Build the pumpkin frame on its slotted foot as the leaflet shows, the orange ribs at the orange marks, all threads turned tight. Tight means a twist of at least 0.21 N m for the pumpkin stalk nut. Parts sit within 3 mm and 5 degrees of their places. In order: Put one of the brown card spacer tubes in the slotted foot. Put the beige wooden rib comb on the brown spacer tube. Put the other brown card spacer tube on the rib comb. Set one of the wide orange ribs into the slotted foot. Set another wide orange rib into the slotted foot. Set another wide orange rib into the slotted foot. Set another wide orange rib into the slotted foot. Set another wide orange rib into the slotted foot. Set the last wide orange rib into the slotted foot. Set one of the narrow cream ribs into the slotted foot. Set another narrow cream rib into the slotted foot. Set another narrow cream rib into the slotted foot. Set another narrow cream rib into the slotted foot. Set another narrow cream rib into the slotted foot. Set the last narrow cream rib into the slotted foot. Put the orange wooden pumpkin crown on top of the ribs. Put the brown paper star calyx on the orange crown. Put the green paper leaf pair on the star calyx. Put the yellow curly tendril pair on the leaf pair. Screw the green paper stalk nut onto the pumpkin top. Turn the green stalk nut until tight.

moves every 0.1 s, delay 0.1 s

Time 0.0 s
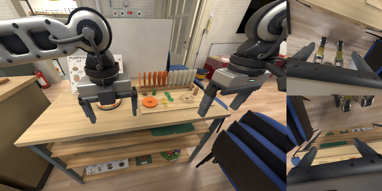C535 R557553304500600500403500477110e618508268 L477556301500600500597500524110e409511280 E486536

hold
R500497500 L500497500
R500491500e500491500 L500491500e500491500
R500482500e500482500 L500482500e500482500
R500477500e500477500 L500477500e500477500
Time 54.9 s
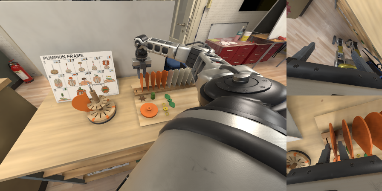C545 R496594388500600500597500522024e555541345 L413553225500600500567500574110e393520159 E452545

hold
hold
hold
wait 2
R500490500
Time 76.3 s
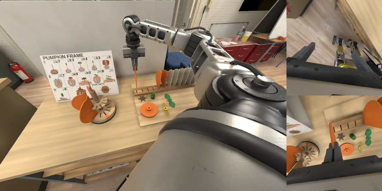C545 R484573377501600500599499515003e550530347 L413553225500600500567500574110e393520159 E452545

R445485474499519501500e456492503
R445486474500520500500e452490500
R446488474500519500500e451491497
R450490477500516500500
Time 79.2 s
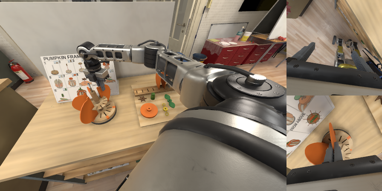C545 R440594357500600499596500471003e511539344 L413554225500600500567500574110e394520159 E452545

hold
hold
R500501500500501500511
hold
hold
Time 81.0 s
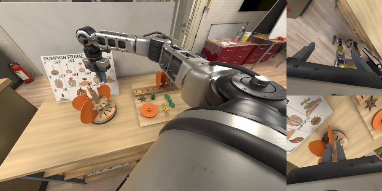C545 R446580359500600499597500477014e517533346 L413554225500600500567500574110e394520159 E452545

R539496518500457499500
R534498515500453500500
R531499513500452500500
R530500513500452500510
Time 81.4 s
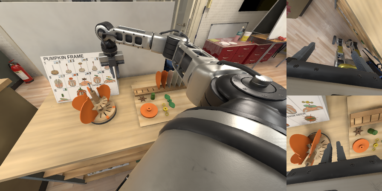C545 R463578367500600500593500536014e532532348 L413554225500600500567500574110e394520159 E452545

R530500513500452500500
R530500513500452500500
R529500513500451500500
R529500513500451500500
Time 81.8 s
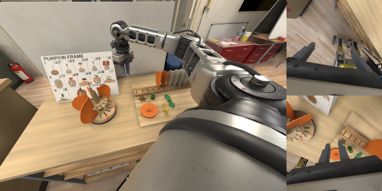C545 R476578372500600500547500588024e543532348 L413554225500600500567500574110e393520159 E452545

R529500513501451500500
R529500513501452500500
R530501513500452499500e521496495
R530501513500451499500
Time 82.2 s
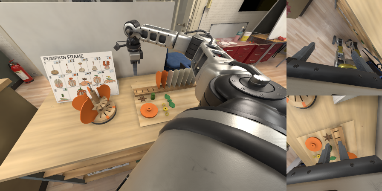C545 R489578378499600501475499597024e553532346 L413554225500600500567500574110e393520159 E452545

R529500513500451500500
R529500512500452500500
R530501513500452500500
R532501514500452499500
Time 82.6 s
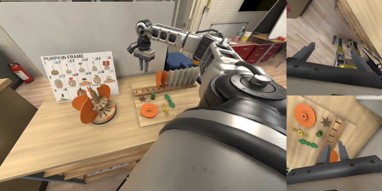C545 R502578384499600500417499556024e561531343 L413554225500600500567500574110e393521159 E452545

R537502516500455499500
R540503517500460500500
R538505516500472500500
R531506514500484500500
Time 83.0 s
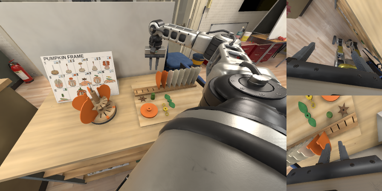C545 R517579390500600500400500493024e569531340 L413554225500600500567500574110e394521159 E452545

R520508509500493499500
R510508504
R504505502
hold
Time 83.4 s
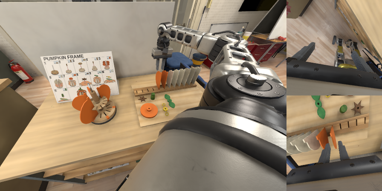C545 R527582394500600500402500478024e572531338 L413554225500600500567500574110e393521159 E452545

hold
hold
R499508500
R499516500
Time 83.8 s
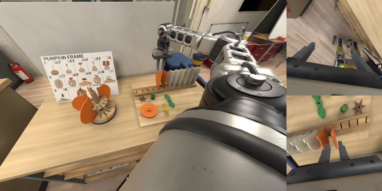C545 R527583395500600500402500478024e572531338 L413554225500600500567500574110e394521159 E452545

R500522500
R500523500
R500519499
R500513500500499501500
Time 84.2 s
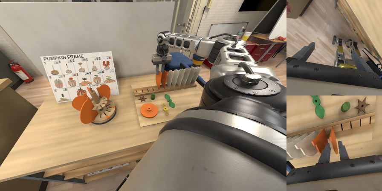C545 R527592395500600500402500478024e572533338 L413554225500600500567500574110e393521159 E452545

R500507500
hold
hold
R500500500500500500476
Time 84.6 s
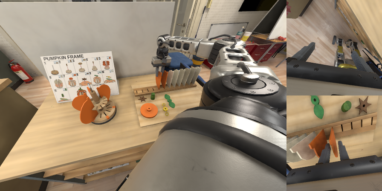C545 R527595395499600500403499478024e572533338 L413554225500600500567500574110e393520159 E452545

hold
hold
hold
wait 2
R500491500
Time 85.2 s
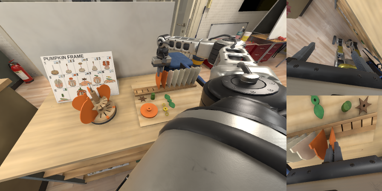C545 R527595395500600500403500478003e572533338 L413554225500600500567500574110e393521159 E452545

R499482499
R494477496
R486476491
R474477483
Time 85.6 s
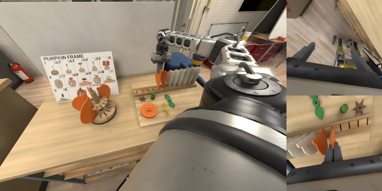C545 R525587393499600500403499478003e572532338 L413554225500600500567500574110e393521159 E452545

R463479476
R455482470500501500500e486496508
R452484468500504500500e482496510
R451485467499515500500e478498511
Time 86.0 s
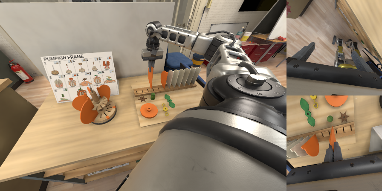C545 R509579382500600500402500479003e568532340 L413555225500600500567500574110e393521159 E452545

R452486467499527500500e473499512
R454488469500538500500e471498511
R456489470500544500500e468496508
R456488471500547501500
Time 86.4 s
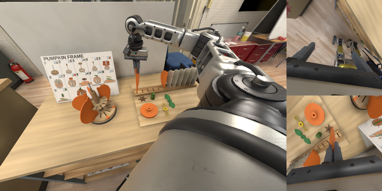C545 R488572369500600500403500523003e557530345 L413554225500600500567500574110e393520159 E452545

R457489471500548501500
R457490471500548501500
R457490472499547501500
R458491473499539501500
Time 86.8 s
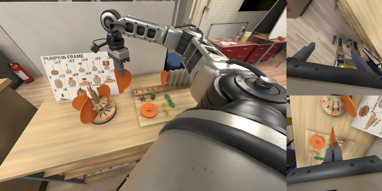C545 R469567356500600500442500581003e541528348 L413554225500600500567500574110e393520159 E452545

R461493474500530500500
R468497478500518500500
R476502484500508500500
R487507491500503501500
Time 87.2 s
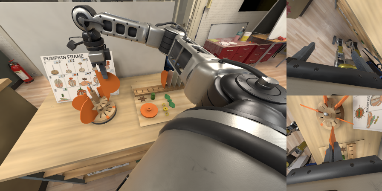C545 R454565346500600500476500597003e525527348 L413554225500600500567500574110e394520159 E452545

R495510497
R500507500
hold
hold
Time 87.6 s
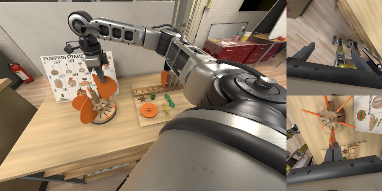C545 R451568344499600500477500597003e522528347 L413554225500600500567500574110e393520159 E452545

hold
R501503500
R501507500
R501510500e500499500
R501511499500499499500e501502501
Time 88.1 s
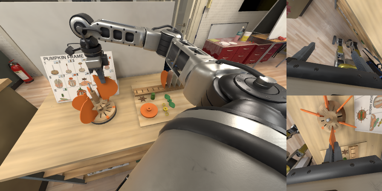C545 R451570344499600500477500597003e523529347 L413554225500600500567500574110e393520159 E452545

R500514499e501506501
R500517500500500500500e501507500
R500520501e501509500
R500522500e501509500
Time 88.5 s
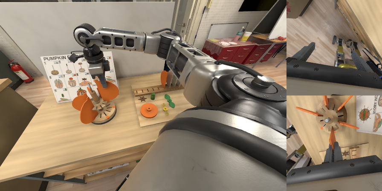C545 R452577344500600500477500597003e523531347 L413554225500600500567500574110e394521159 E452545

R500523499e502509500
R500523500e503508500
R500522500
R500522500
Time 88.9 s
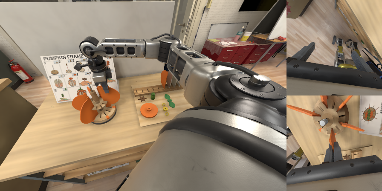C545 R452587344500600500477500597003e524534347 L413554225500600500567500574110e394521159 E452545

R500518500
R500512500
R500506500
hold
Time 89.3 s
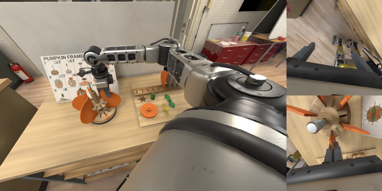C545 R452594344500600500477500597003e524538347 L413554225500600500567500574110e393520159 E452545

hold
R500501500500500500511
hold
hold
hold
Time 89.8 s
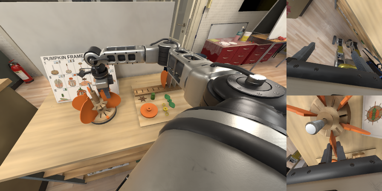C545 R452594344500600500477500597014e524538347 L413554225500600500567500574110e393520159 E452545

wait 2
R500490500
R501480500
R502473501
R505472503
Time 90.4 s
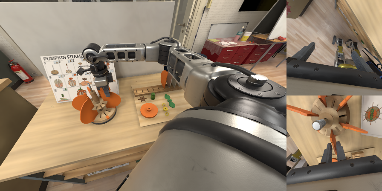C545 R452590344500600500477499597014e524536347 L413554225500600500567500574110e394520159 E452545

R515476509500501500500
R527484517500504500500
R540490525500512500500
R549493531499521500510
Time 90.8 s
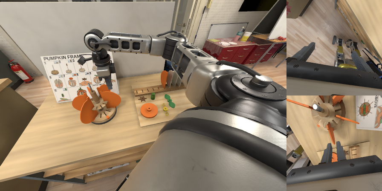C545 R458580348500600501479499598014e530532348 L413554225500600500567500574110e394520159 E452545

R554496533499530500500
R555499534500536499500
R555500534500538499500
R555500534500539500500
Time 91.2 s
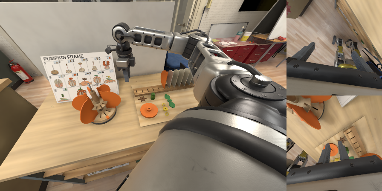C545 R481578362500600500521500598024e551532347 L413554225500600500567500574110e393520159 E452545

R555500534500539500500
R555500534500539499500
R554501535500539499500
R554501534500537500500
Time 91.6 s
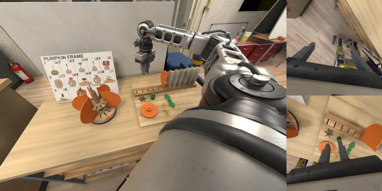C545 R505578377500600500572500569024e567531341 L413554225500600500567500574110e393520159 E452545

R552502532500531500500
R548503530500523499500
R539505525501514499500
R531506520501507500500
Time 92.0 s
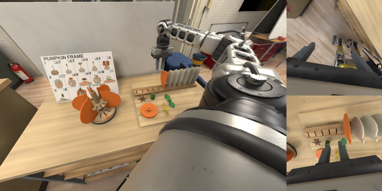C545 R528579391500600499596500528024e574531337 L413554225500600500567500574110e393520159 E452545

R520507512
R510508506
R503506503
hold
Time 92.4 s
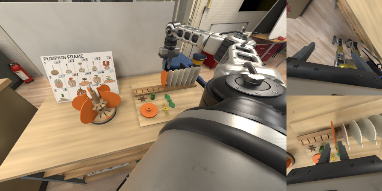C545 R537582397500600500598500522024e576531336 L413554225500600500567500574110e393520159 E452545

hold
hold
R499508500
R499516500
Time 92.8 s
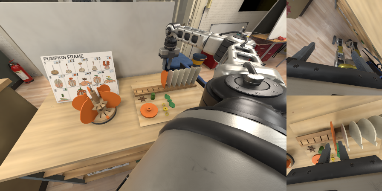C545 R537583397500600500598500522024e576531336 L413554225500600500567500574110e393520159 E452545

R500521500
R500523500
R500520499
R500513500
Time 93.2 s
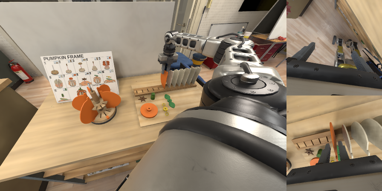C545 R537592397500600500597500522024e575532336 L413554225500600500567500574110e393520159 E452545

R500506500
hold
hold
R500500500500500500476
hold
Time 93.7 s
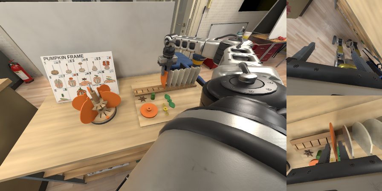C545 R537594397500600500597500522024e575532336 L413554225500600500567500574110e393520159 E452545

hold
hold
hold
hold
R500491500
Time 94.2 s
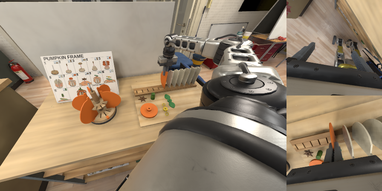C545 R537594397500600500597500522003e575532336 L413554225500600500567500574110e393520159 E452545

R499482499
R494476493
R486476486500500500500
R476478475
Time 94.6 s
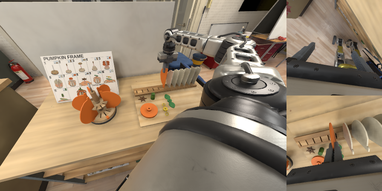C545 R535586395500600500598500522003e576532336 L413554225500600500567500574110e393520159 E452545

R466481465
R460484458500498500500
R457486456499493500500
R459488457499479500500
